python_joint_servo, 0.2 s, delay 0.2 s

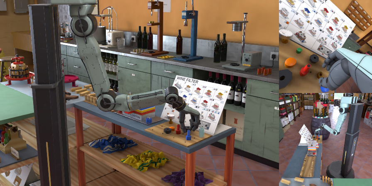R joints 5 9 94 24 -70 -37, 629 48 47, 5 3 -100, 86 51 6, 36, tips 20 29 149, 30 83 150, 9 84 150, -13 48 79. Torso joints 699. Base. Camera 353 -1784 763, 0 96 -27, 100 0 -1
arm.servo_j([0.085, 0.163, 1.632, 0.410, -1.221, -0.647])
arm.gripper.move(0.036)
arm.move_thumb(0.020, 0.029, 0.149)
arm.move_index(0.030, 0.083, 0.150)
arm.move_middle(0.009, 0.084, 0.150)
arm.move_ring(-0.013, 0.048, 0.079)
torso.move(0.699)
base.move(0.000, 0.000, 0.000)

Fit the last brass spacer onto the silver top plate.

arm.servo_j([0.082, 0.162, 1.565, 0.420, -1.158, -0.673])
arm.move_thumb(0.020, 0.028, 0.149)
